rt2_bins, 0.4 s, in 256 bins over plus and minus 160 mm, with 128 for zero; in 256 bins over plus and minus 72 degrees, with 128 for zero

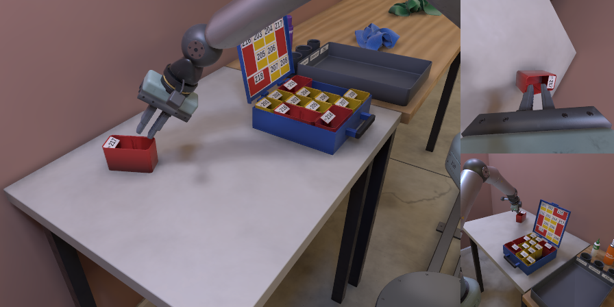R 794 -26 103, 59 -1 -81, 80 14 58, 15. Camera 572 690 540, 5 -82 -57, -100 -4 -3

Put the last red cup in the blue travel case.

0 131 122 128 95 147 192 221
